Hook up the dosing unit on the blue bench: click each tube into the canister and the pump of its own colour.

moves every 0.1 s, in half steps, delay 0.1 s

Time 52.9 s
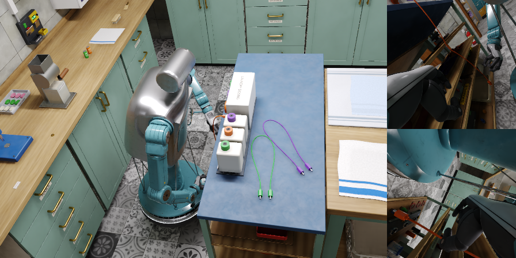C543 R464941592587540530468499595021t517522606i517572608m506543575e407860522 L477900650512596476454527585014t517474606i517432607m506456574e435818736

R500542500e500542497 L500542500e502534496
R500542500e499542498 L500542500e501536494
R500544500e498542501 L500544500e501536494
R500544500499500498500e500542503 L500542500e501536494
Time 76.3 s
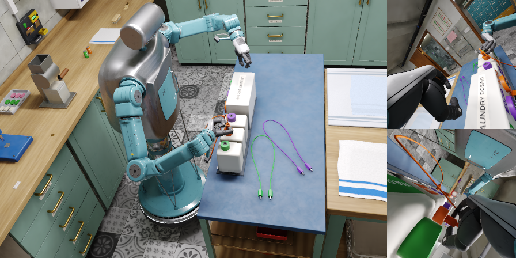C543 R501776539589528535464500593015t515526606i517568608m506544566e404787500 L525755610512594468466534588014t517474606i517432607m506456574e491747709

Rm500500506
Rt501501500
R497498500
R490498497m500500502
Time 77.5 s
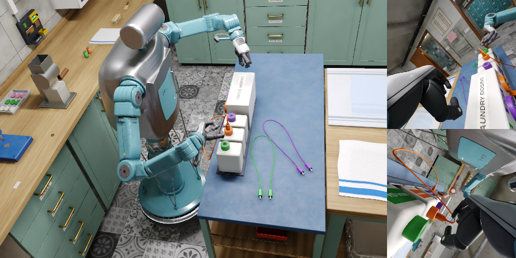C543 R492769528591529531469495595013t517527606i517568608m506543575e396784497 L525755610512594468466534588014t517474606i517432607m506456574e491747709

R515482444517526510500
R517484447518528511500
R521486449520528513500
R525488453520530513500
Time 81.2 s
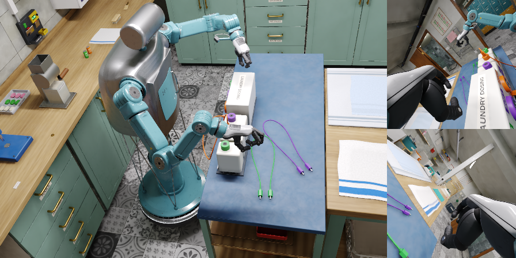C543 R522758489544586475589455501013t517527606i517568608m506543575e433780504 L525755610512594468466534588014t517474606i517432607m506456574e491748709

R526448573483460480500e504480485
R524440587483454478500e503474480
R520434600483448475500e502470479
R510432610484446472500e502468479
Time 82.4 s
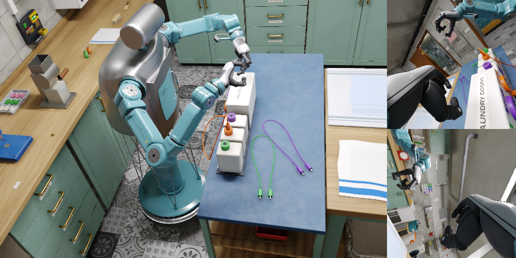C543 R521717551586540532508428569013t517527606i517568608m506543575e432759491 L525755610512594468466534588014t517474606i517432607m506456574e491747709

R477452525530486487500e482458479
R488460504532496493500e477464480
R501470484533506500500e477466483
R514482469533514507500e475468484
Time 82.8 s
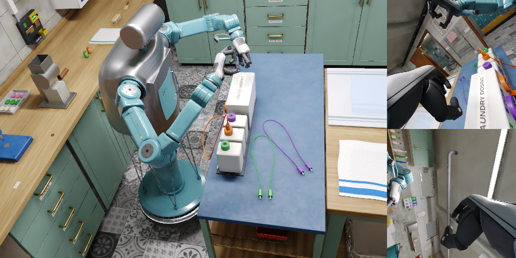C543 R516706558585523547493416553013t517527606i517568608m506543575e427750486 L525755610512594468466534588014t517474606i517432607m506456574e491748709

R522494456530522513500
R528508444526528518500
R529520435523530520500e470476487
R529532433518532521500e472482489
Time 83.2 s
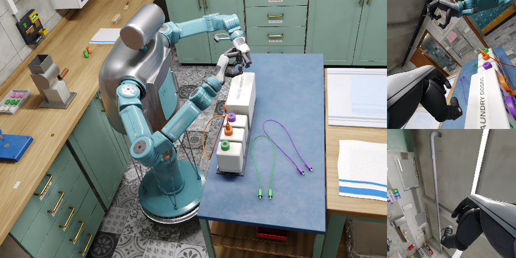C543 R521705549590521539507406534013t517527606i517568608m506543575e421743483 L525755610512594468466534588014t517474606i517432607m506456574e491748709

R525540433515532524500e477484493
R519544436513530523500e478484494
R514546442508528524500e477486493
R507544450507524522500
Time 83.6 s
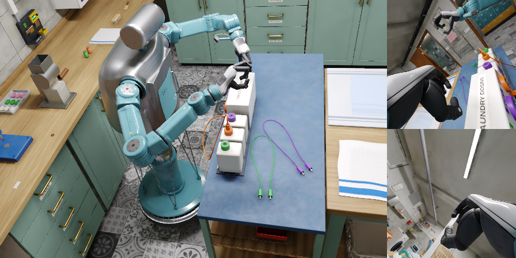C543 R526713534592532521529406518013t517527606i517568608m506543575e416739481 L525755610512594468466534588014t517474606i517432607m506456574e491747709

R504540459504520519500
R503530470504514515500
R500520480503510510500
R500510490
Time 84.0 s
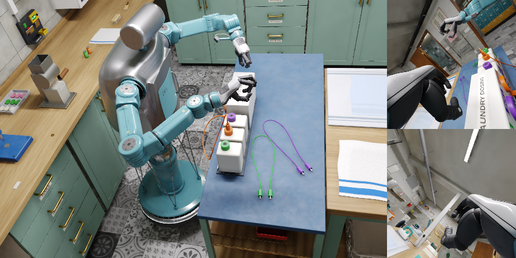C543 R527722524589545510544411509013t517527606i517568608m506543575e413738480 L525755610512594468466534588014t517474606i517432607m506456574e491748709

hold
hold
hold
B500498502
B499492509
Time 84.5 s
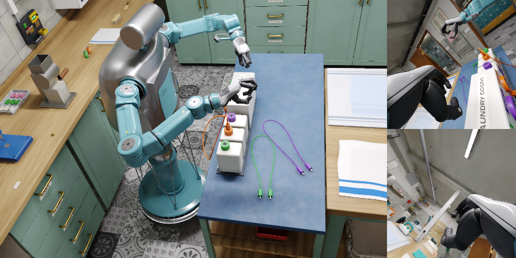C543 R527723523588546508546411507013t517527606i517568608m506543575e412737480 L525755610512594468466534588014t517474606i517432607m506456574e491748709

B497482520
B496471532
B495461543
B494453552
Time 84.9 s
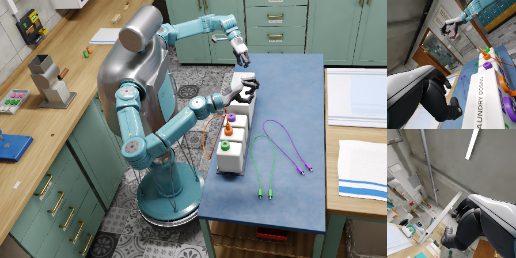C543 R529723524588546513545411510013t517527606i517568608m506543575e418737474 L523755611514594468461534586014t517474606i517432607m506456574e483748708

B494446559
B494441565
R500500497 B493437569
B493434572
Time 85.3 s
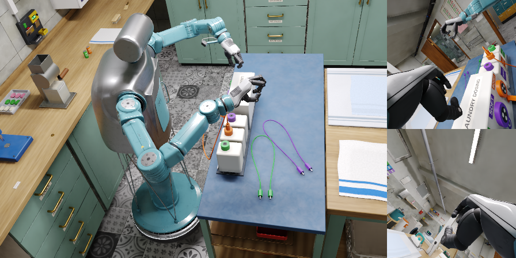C543 R536723527584546528543411518013t517527606i517568608m506543575e435737458 L514755611519594471447534577014t517474606i517432607m506456574e458748699

B494434573
B494435571
B494438568
B494442564
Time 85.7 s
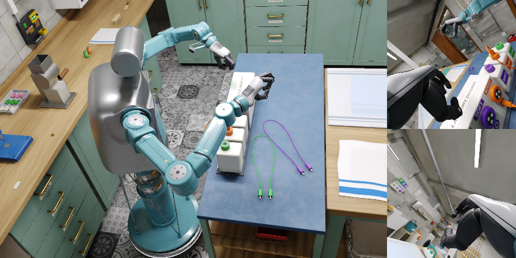C543 R544723531576546546538411527013t517527606i517568608m506543575e461737442 L504755608525594476431534564014t517474606i517432607m506456574e430748683

B494448558
B495455550
B496464541
B496473530
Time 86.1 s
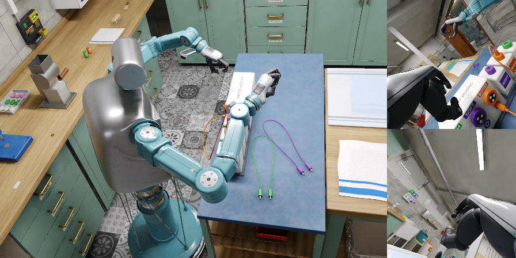C543 R550723536566546559532411533013t517527606i517568608m506543575e484737434 L497755605529594481421534550014t517474606i517432607m506456574e410748665

B497483519
B499493508
hold
hold
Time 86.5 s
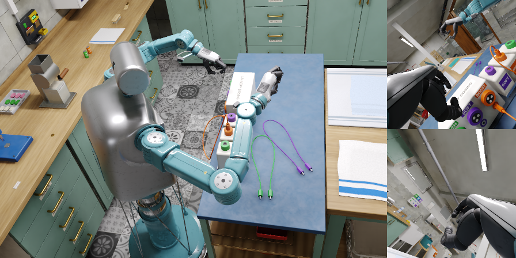C543 R552723538562546563530411535013t517527606i517568608m506543575e492737432 L494755603530594483418534545014t517474606i517432607m506456574e404748658

hold
hold
hold
hold
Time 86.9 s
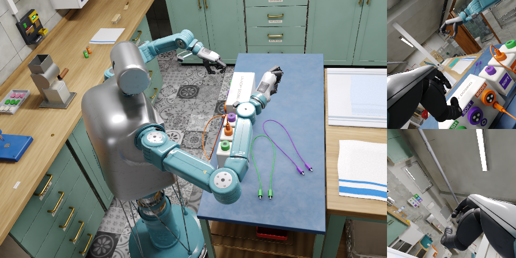C543 R552723539562546563530411535013t517527606i517568608m506543575e492737432 L494755604530594483418534545014t517474606i517432607m506456574e404748658

R505514494495504504500
R512532486488510507500
R522558476478514511500
R530582467474518515500
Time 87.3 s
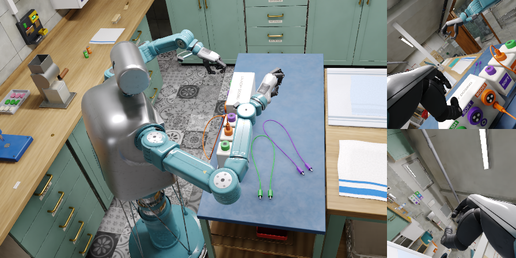C543 R553726537563550559534414538013t517527606i517568608m506543575e492737432 L494755604530594483418534545014t517474606i517432607m506456574e404748658

R534592462470522517500
R534596462470522517500
R535596463469520516500
R535596463470520517500e508502511
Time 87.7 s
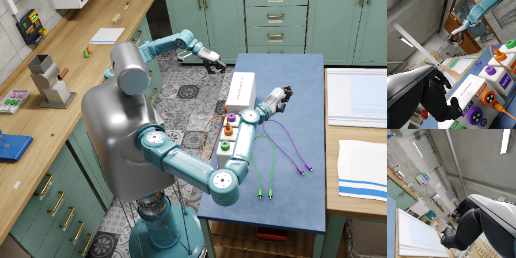C543 R560745529563568538549427548013t517527606i517568608m506543575e491737431 L494755604530594483418534545014t517474606i517432607m506456574e404748658

R535596463470522517500e513504518
R535594463471522515500e516506521
R535598466470520517500
R535596466470520517500
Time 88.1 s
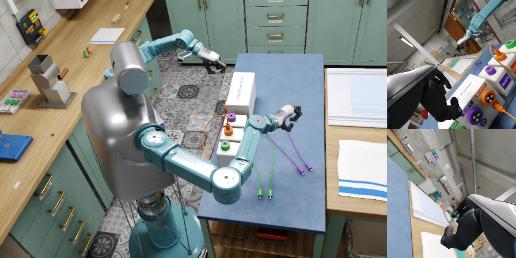C543 R567767520558580513565445553013t517527606i517568608m506543575e494739434 L494755604530594483418534545014t517474606i517432607m506456574e404748658

R533600467470522517500
R531600469471522515500
R533602470471520515500
R529600473470520517500e525518553
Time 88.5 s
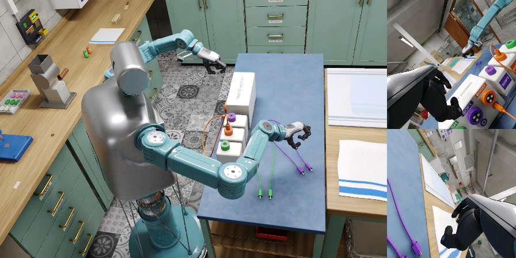C543 R573788512547587486578465552013t517527606i517568608m506543575e498742441 L494755604530594483418534545014t517474606i517432607m506456574e404748658

R524588479470522517500
R518570487471522515500
R511550494478516511500
R504532499486510508500
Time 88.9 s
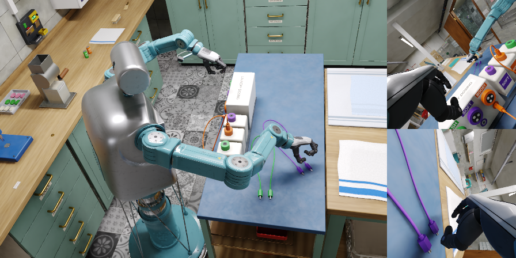C543 R578807506533586461589486544013t517527606i517568608m506543575e504747454 L494755604530594483418534545014t517474606i517432607m506456574e404748658

R502514499
R500504500497502502500
hold
hold
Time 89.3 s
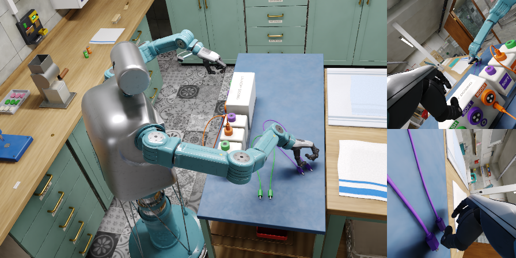C543 R579811505527585454591493540013t517527606i517568608m506543575e505749459 L494755604530594483418534545014t517474606i517432607m506456574e404748658

hold
hold
R498504501504500489500
R497510502509502478500
R494514502512502476500
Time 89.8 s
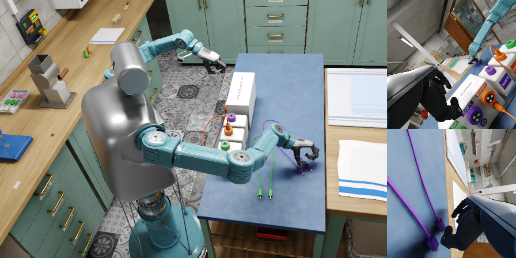C543 R579811506529584455591490540013t517527606i517568608m506543575e505749459 L494755604530594483418534545014t517474606i517432607m506456574e404748658

R496514501510502477500
R501516502
R505518504502498499500
R509518506497494510500
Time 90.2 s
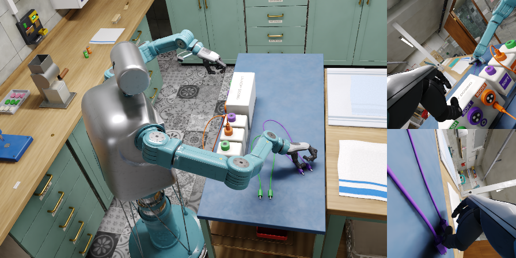C543 R578814506541582460589474538014t516527606i517568608m506543575e503753457 L494755604530594483418534545014t517474606i517432607m506456574e404748658

R514520505492492516500t503500501
R520520507489490518500e510490530
R523522510488488521500t505499501e511490534
R519522508488488521500e508494534
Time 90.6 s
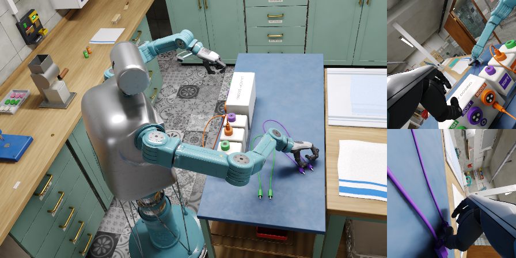C543 R581815508535584458589485543013t514528606i517568608m506543575e505752461 L494755604530594483418534545014t517474606i517432607m506456574e404748658

R509518506489490518500t504498500e506496528
R505504504494494512500
R501502502t501500500
R501502502500498500500t500500501
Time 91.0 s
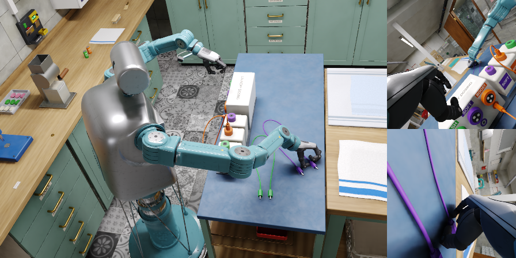C543 R583819509526585454587500550014t519526606i517568608m506543575e506750467 L494755604530594483418534545014t517474606i517432607m506456574e404748658

Rt499500500
hold
R502502499500502500500t499503500i500497500
R502502496500506500500t500505500i501495500
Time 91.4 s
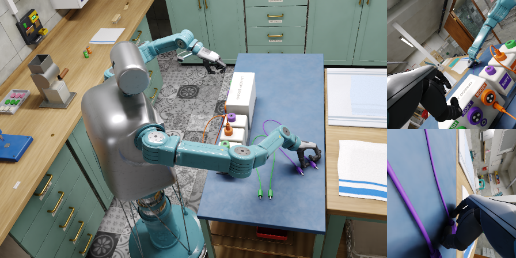C543 R583819509527585454586500550014t518526606i517568608m506543575e506750467 L494755604530594483418534545014t517474606i517432607m506456574e404748658

R502500496500510500500t500505500
Ri501495500
Ri500495500
Rt499497500i499500500
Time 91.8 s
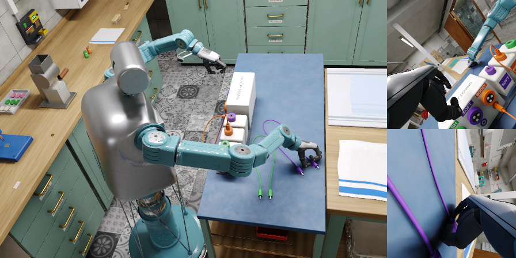C543 R584819509524585453589500546007t518531606i518563608m506543575e506751468 L494755604530594483418534545014t517474606i517432607m506456574e404748658

Rt500506497i501493496m500500498
R500496500t501515492i503486491m500500497
R500488500t502514493i503487493m500500497
R500474503t501510496i502490496m500500497
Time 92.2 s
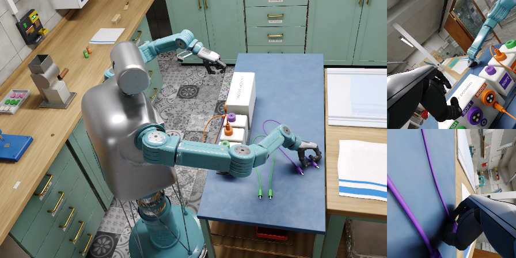C543 R583818509524585453589500546004t518532605i518560606m506543572e506751468 L494755604530594483418534545014t517474606i517432607m506456574e404748658

R498464504m500500497
R498454507m500500497
R494450509m500500497
R494454512
